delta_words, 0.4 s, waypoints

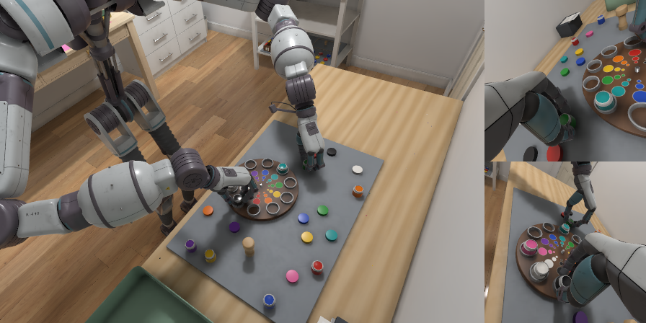R -81 789 529, 1 100 -1, 93 -1 36, 23, tips 21 33 153, 30 76 155, 6 77 155. L 160 806 668, 0 100 0, -36 0 93, 25, tips 21 -33 153, 30 -79 155, 6 -78 155. Base. Camera 846, -6 76 65, 100 8 0

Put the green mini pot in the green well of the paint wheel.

R down 1 tipaway 0 open 1t500499500i500501500m500501500 L left 15 up 24 near 19 ccw 5 close 16t501485497i499509497m500502498 B500500500
